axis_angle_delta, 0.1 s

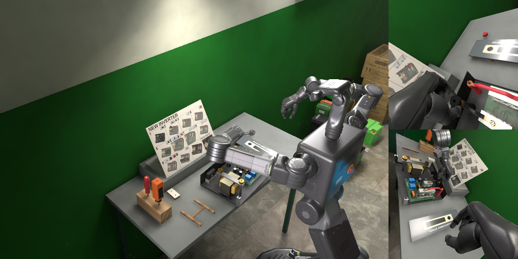R 369 -299 272, 0 0 -100, 71 71 0, 7, tips 15 31 124, 15 62 125, 6 43 74, -10 40 66, -21 39 60. L 515 16 123, -1 1 -100, -87 50 2, 10, tips 15 -30 124, 16 -65 125, 6 -45 63, -10 -43 56, -22 -42 51. Base. Camera -477 1252 1375, 59 -57 -57, -70 -71 -1

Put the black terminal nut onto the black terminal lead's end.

right gripper: 0.7; thumb: 0.0 0.0 0.0; index: 0.0 0.0 0.0; middle: 0.0 0.0 0.0; ring: 0.0 0.1 -0.1; little: 0.0 0.0 0.0
left position: 0.0 0.0 -0.6; rotation: 0.93 0.34 0.11 0.2; gripper: 0.0; thumb: 0.2 -1.4 -0.4; index: 0.1 1.2 -0.3; middle: 0.0 0.0 0.0; ring: 0.0 0.1 0.0; little: 0.1 0.1 0.0
base: 0.0 0.0 0.0
